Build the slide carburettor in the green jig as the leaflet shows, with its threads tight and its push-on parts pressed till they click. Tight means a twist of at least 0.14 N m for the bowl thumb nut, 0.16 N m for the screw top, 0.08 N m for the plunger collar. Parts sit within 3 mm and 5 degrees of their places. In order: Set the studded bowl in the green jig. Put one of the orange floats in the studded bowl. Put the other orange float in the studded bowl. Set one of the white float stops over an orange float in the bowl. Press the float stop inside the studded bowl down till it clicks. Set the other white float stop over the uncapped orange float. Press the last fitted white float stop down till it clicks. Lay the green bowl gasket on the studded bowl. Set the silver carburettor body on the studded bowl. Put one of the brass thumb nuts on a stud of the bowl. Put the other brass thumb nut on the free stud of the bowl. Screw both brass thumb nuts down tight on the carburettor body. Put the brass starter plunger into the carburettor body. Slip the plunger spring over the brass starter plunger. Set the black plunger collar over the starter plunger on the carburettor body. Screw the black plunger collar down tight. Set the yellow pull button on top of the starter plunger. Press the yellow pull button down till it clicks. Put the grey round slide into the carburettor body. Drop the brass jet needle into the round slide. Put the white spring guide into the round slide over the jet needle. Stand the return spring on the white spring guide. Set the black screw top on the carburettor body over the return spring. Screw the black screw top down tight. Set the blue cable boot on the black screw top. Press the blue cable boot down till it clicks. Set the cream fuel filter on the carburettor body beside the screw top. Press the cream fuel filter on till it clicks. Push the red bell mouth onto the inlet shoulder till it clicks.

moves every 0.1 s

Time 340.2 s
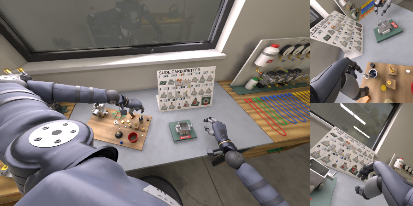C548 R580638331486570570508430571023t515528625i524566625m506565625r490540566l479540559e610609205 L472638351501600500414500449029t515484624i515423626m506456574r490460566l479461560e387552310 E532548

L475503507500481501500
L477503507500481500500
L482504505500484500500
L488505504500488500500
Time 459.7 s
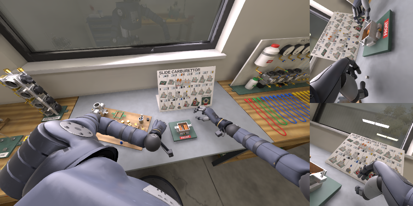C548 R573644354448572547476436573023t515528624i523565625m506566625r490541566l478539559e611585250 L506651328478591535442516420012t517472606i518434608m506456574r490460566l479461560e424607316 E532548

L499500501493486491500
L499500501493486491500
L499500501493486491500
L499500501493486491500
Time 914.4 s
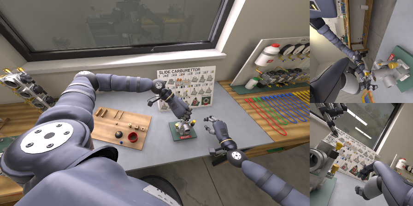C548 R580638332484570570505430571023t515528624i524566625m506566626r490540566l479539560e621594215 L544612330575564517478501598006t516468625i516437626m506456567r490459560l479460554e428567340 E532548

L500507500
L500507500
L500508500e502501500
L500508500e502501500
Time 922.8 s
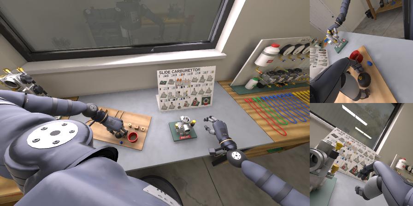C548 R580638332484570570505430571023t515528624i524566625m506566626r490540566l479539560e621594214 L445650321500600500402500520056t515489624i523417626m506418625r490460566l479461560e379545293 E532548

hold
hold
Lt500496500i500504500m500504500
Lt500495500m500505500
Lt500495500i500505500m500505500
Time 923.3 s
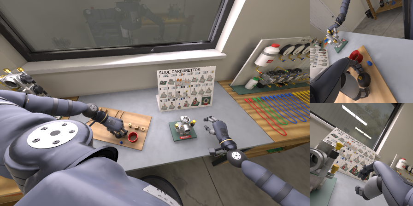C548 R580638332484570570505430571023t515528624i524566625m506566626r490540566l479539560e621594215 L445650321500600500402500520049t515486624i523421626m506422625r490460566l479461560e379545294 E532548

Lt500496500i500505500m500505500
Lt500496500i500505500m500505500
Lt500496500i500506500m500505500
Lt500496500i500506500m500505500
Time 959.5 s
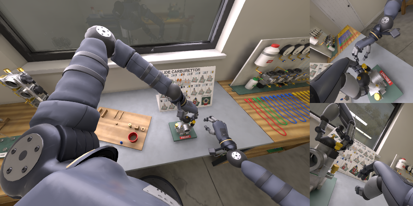C548 R580638332484570570505430571023t515528624i524566625m506566626r490540566l479539560e620594214 L546622330500600500400500495039t516481624i523427626m506427625r490458556l478458551e456529344 E532548

L500501500500478500500t500501500i500499500m500499500e486538507
L500500501500464500500t501502500i500497500m500497500
L499500501500455500500t501503500i500496500m500496500
L501499500501452500500t501503500i500496500
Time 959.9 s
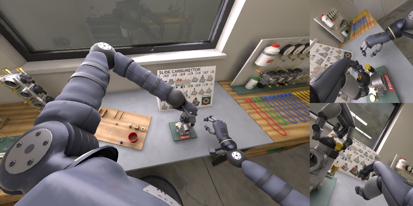C548 R580638332484570569505430572023t515528624i524566625m506566626r490540566l479539560e621594214 L546621330500600500409500458044t515484624i524425626m506425626r490458556l478458551e455543346 E532548

L501500499501451500500t500502500m500497500r500501501l500500501
L501500499500451500500t499500500m500499500r500501504l501502503e543511497
L500501500500452500500t500499500l500501503
L499501500500452501500t500499500r500501507l501502505e546505491
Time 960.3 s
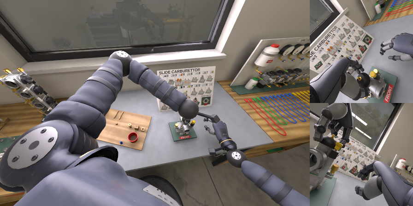C548 R580638332484570570505430571023t515528624i524566625m506566626r490540566l479539560e620595214 L546621331501600500467500405049t515486625i524422626m506421626r490459559l478460554e470549346 E532548

L499501499500451501500l500500503
L500500499500452501500r500500504l500500503e539506489
L500501498500468501500r500500502l500500502
L500500499500487501500l501501502
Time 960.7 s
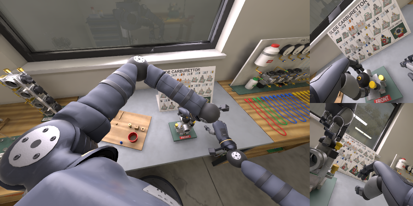C548 R580638332484570570505430571023t515528624i524566625m506566626r490540566l479539560e620595214 L546621331501600500526500403048t515485625i524422626m506422626r490460564l478460557e484552342 E532548

Lr500500501l501500501
Lr500500501l501500501
hold
hold
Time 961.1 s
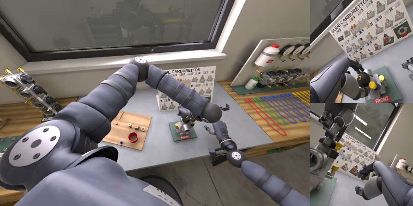C548 R580638332484570570505430571023t515528624i524566625m506566626r490540566l479539560e621594214 L546621330500600500531500405048t515485625i524422626m506422626r490460566l479461559e485552341 E532548

L501500500500489500500t500495500i500505500m500506500e511490495
L500500500500479500500
Lt500495500i500506500m500506500
L500501499500501500500t500499500i500501500m500501500e500497500
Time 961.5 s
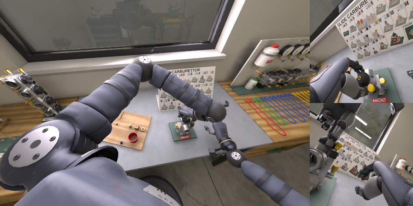C548 R580638332484570570505430571023t515528624i524566625m506566626r490540566l479539560e620595214 L546622331500600500548500412042t515482625i524426626m506426626r490460566l479461559e489551340 E532548

L500500500500520500500t501494499i499503499m500504498r500500499l500500499e492489503
L500500500500536500500t502488498i499506499m500507498r500500497l500500497
L500500500500544500500t501485497i499507498m500508497
L500500500500546500500r500500497
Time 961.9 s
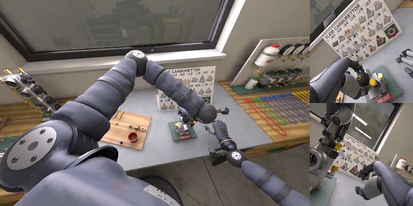C548 R580638332484570570505430571023t515528624i524566625m506566626r490540566l479539560e620594214 L546622331500600500506500400039t516481624i523427625m506427625r490460564l479460557e482546343 E532548

L500499500500546500500t500485497i500507499m500508498r500500497l501499498
L500499500500545500500l501499498
L500499500500545500500r500500497l501499498
L500499500500546500500i499507499r500500497l500500498e461489503
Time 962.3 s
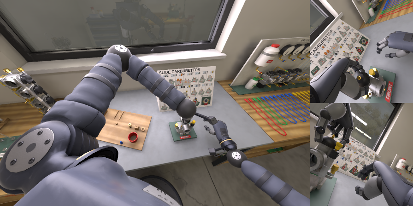C548 R580638332484570570505430571023t515528624i524566625m506566626r490540566l479539560e621594214 L546622330499600500443500418039t516481624i524427625m506427625r490460561l479460555e466543346 E532548

L500500500500546499500
L500500500499545499500t499485497r500499497l500500498e474485498
L500500500499543500500
L500500499499540500500
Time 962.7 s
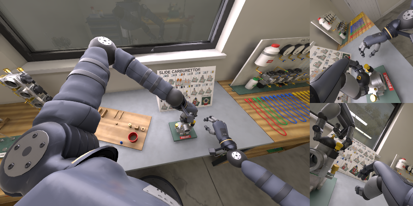C548 R580638332484570570505430571023t515528624i524566625m506566626r490540566l479539560e621594214 L546622330500600500407500463039t516481624i524427625m506427625r490459558l479459553e455535345 E532548

L501499501500528500500r500499499l500499499
L501499501500512499500
hold
Lr499499499
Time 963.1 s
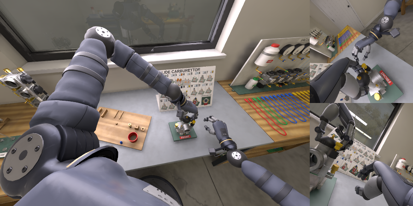C548 R580638332484570570505430571023t515528624i524566625m506566626r490540566l479539560e620594214 L546622330500600500400500495039t516481624i524427625m506427625r490458557l478459551e456529344 E532548

hold
hold
L501500500500498500500t499490499i499505499m500505499
L501500500500492500500t500498500i500501500m500501500e495513503
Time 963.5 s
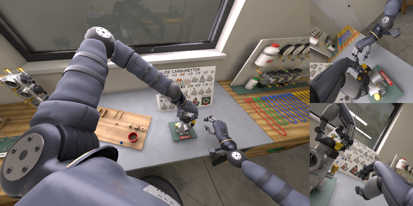C548 R580638332484570570505430571023t515528624i524566625m506566626r490540566l479539560e621594214 L546622330500600500400500494039t516482624i524428625m506427625r490458556l478458551e456530344 E532548

L500500499500478501500t500501500i500499500m500499500e487537507
L500500500500463500500t501501500i500497500m500497500
L499500502500454500500t501502500i500496500m500496500
L500500501501452500500t501503500i500496500
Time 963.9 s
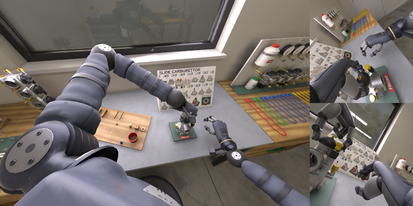C548 R580638332484570570505430571023t515528624i524566625m506566626r490540566l479539560e621594214 L546622330500600499414499449044t515484625i524425625m506424626r490458556l478458551e455544346 E532548

L501500499501452500500e536512500
L501500499501452500500t500500499i500498500m500498500r501501502l500501502
L500500500500452500500t500499500r500501504l501502503
Re501500500 L499501499500452501500l501502506e545507492
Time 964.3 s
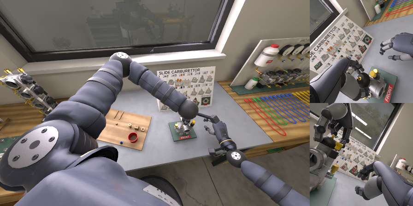C548 R580638332484570570505430571023t515528624i524566625m506566626r490540566l479539560e620595214 L546622331501600500467500406049t516485624i524422625m506422626r490459558l478459553e469550346 E532548

L499501499500453501500r500501506
L500500499501455501500t499500500l500500503e539503489
L500500499500470501500r500501505l500500502
L500500499500488501500r500500502l500500502
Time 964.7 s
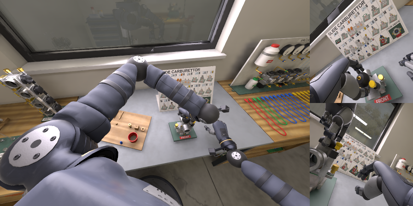C548 R580638332484570570505430571023t515528624i524566625m506566626r490540566l479539560e620594214 L546622331501600500526500403049t515485624i524422625m506421626r490460564l478461558e484552342 E532548

Lr500500502
L499500500
hold
hold
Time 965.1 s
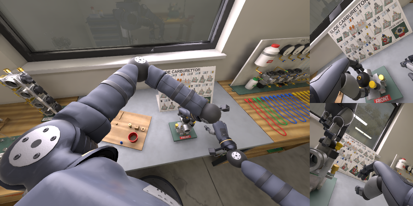C548 R580638332484570570505430571023t515528624i524566625m506566626r490540566l479539560e621594214 L546622330500600500528500404049t515485624i524422625m506421626r490460566l478461559e485552342 E532548

L500500500500489500500t500495500i500505500m500506500e510490495
L499500500500480500500
Lt500495500i500505500m500506500
L500500500500501500500t500499500i500501500m500501499e501498499
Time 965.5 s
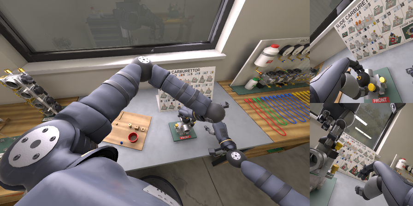C548 R580639332484570570505430571023t515528624i524566625m506566626r490540566l479539560e620595214 L546622330500600500544500410042t514482624i524426626m506425626r490460566l478461559e488551340 E532548

L500500500500520500500t501495499i499503499m500504498r500500499e490489504
L500500500500535500500t502489498i499505499m500506498r500500497l501500497
L500500500500542500500t501485497i499507499m500508498
L500500500500543500500r500500497
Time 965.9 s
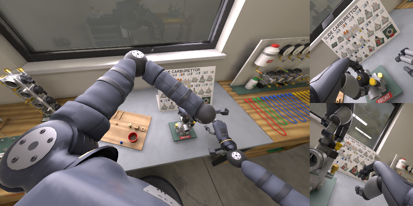C548 R580638332484570570505430571023t515528624i524566625m506566626r490540566l479539560e620594214 L546622330500600500511500401040t516481624i524427625m506426625r490460564l479461558e481546343 E532548

L500499500500543500500i499507499r500500497l501500498
L500499500500544500500t499486498l501500498
L500500500500544500500r500500497l500500498
L500500500500543500500i500507499r500500497l500500498e461491504
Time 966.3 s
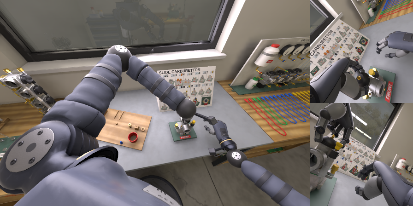C548 R580638332484570570505430571023t515528624i524566625m506566626r490540566l479539560e620594214 L546622330499600500443500418040t515481624i523427625m506427625r490460561l479461555e466543346 E532548

L500500501500543500500
L500500501499543500500r500499498l500499498e473486499
L500500500499543500500e484479497
L500500500499540499500
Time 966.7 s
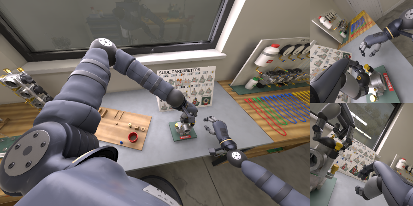C548 R580638332484570570505430571023t515528624i524566625m506566626r490540566l479539560e621594214 L546622330499600500408499461039t515481624i524427625m506427625r490460558l479460553e455536345 E532548

L500499501499526499500r500499499l500499499
L501499501500510499500t500488498i499505499m500506499
Lt499489498i499504499m500505499r499499499l500499499
Lr499499499
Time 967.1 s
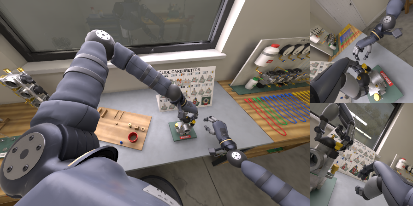C548 R580638332484570570505430571023t515528624i524566625m506566626r490540566l479539560e620594214 L546622330500600500400500491040t515482624i524427625m506427625r490459557l478459551e455532345 E532548

L500500501t499490498m500504499
L500500501500497500500t500496500i500502500m500502500r501500500
L500500500500493500500t500501500i500499500m500499500
L500501500500481501500t500502500i500498500m500498500e498514503
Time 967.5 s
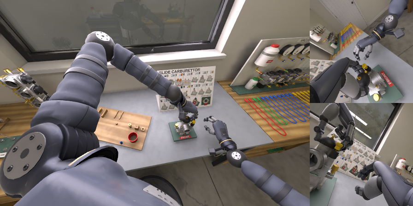C548 R580638332484570570505430571023t515528624i524566625m506566626r490540566l479539560e620594214 L546622330500600500401500488041t515483624i524427625m506426626r490458557l478458551e454533345 E532548

L500500501500468500500t500503500i500496500m500497500
L500500500500461500500t500503500m500497500e511520503
L500499500500460500500t500502500i500497500m500497500r500501502l500501501
L501500499500460500500t501500500i500498500r500502503l501502503
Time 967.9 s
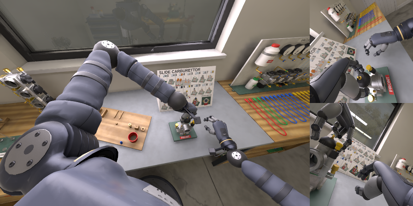C548 R580638332484570570505430571023t515528624i524566625m506566626r490540566l479539560e621594214 L546621330500600500416500445048t515486625i524423625m507423626r491458557l478458551e458541346 E532548

L501500499500460500500t500499500r499501506l500502506e532510499
L500500500501460500500
L500500500501462501500r500501503e536507495
L500501499500475501500r500500502l501500502
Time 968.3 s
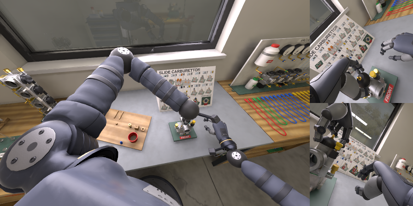C548 R580638332484570570505430571023t515528624i524566625m506566626r490540566l479539560e621594214 L546621331501600500467500406048t515485624i524422625m507422626r490460563l478461557e472545345 E532548

L500501499500490501500r500500502l501500502
L499500500
L499500500500500500500r500500502
Ll500500501
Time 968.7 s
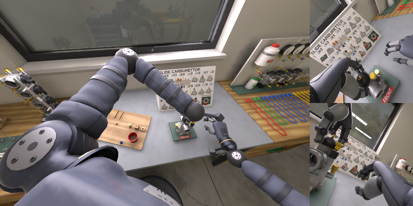C548 R580638332484570570505430571023t515528624i524566625m506566626r490540566l479539560e621594214 L546621330500600500476500403048t515485624i524422625m507422626r490460565l479461559e474545344 E532548

L500500500t500496500i500503500m500504500
L500500500500497500500t500488500i500512500m500512500
L500500500500494500500t500488500
L500500500500497500500t500496499i499500500m500501499
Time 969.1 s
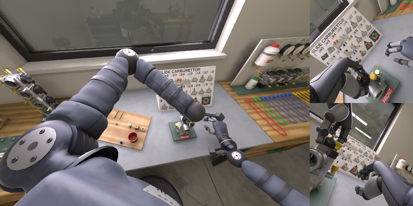C548 R580638332484570570505430571023t515528624i524566625m506566626r490540566l479539560e621594214 L546621331500600500480500402040t514482625i525428626m507427627r490460566l479461560e475546344 E532548

L500500500500503500500t502487497i499501499m499503497r500499498l500500498
L500500499500512500500t503479495i498504498m499507496r500500497
L500500500500521500500i499507498l501500497e483492503
L500499501500526500500t501479495i499511498m500511497r500500497
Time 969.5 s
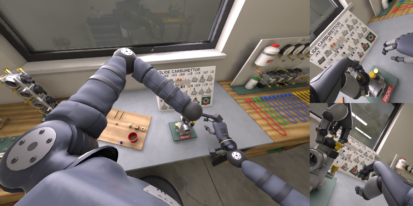C548 R580638332484570570505430571023t515528624i524566625m506566626r490540566l479539560e621594214 L546622330500600500464500407039t516480624i523426625m506426625r490460563l479461557e472545345 E532548

L500499501500527500500r500500497l501499498
L500499501500527500500i499510498r500500497l501500498
L500499501500526499500t500479495r500500497l500500498e478493501
L500499500500517499500
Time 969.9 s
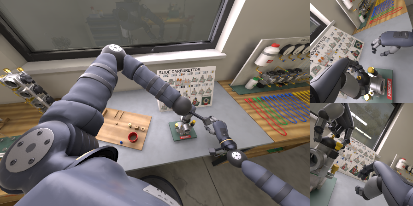C548 R580638332484570570505430571023t515528624i524566625m506566626r490540566l479539560e621594214 L546622330500600500432500427039t518481624i523427625m506427625r491460560l479460555e462542346 E532548

Lt497479495r500499497l500500498
hold
L501499500500501500500t495479495i500510498l500499498
hold
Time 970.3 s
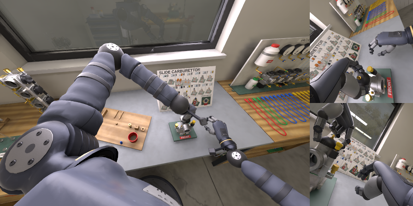C548 R580638332484570570505430571023t515528624i524566625m506566626r490540566l479539560e620594214 L546622330500600500428500431039t518481624i523427625m506427625r491459557l479460553e460542346 E532548

Lr499499499
L501499500500500500500t496483496i499508498m500507498
L501499500500498500500t498493499i500503499m500503499r500499500
L500499500500494500500t500501500i500499500m500499500r501501501
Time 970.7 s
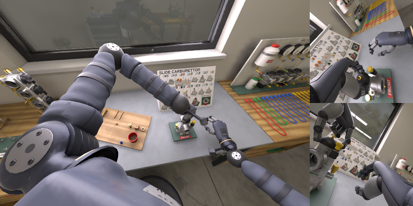C548 R580638332484570570505430571023t515528624i524566625m506566626r490540566l479539560e621594214 L546622330500600500428500430039t517481624i524427625m505427625r490459557l479459552e461542346 E532548

L500500500500483500500t501502500i500498500m500498500
L500500500500472500500t501502500i500496500m500497500
L500500500500467500500t501502500i500496500m500497500e529505497
L500500500500467500500
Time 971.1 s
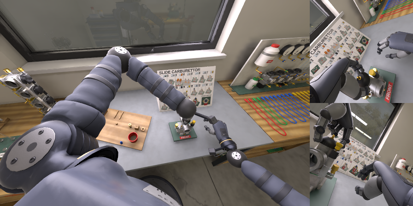C548 R580638332484570570505430571023t515528624i524566625m506566626r490540566l479539560e620595214 L546622331500600500457500410046t518484625i524423625m506424625r491460558l479459552e469545345 E532548

L500500499501478501500
Lt499500500m500499500r499500502l500501502
L499500500500499500500t498500500
Lm501499500r499499505l500501505
